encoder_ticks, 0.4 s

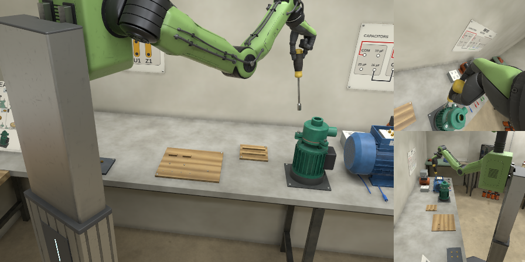R joints 56 16 72 -94 14, 696 -321 441, 0 0 -100, 91 -42 0, 16, tips 15 26 124, 15 68 125, 6 45 63, -10 43 57. Torso joints 923. Base. Camera -530 -760 767, 72 52 -46, 60 -80 2
2687,2225,2873,984,2211,16,15,26,124,15,68,125,6,45,63,-10,43,57,923,0,0,2048

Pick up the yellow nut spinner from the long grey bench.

2756,2281,2788,996,2214,1,15,34,122,16,60,123,6,45,63,-10,43,57,924,0,0,2048
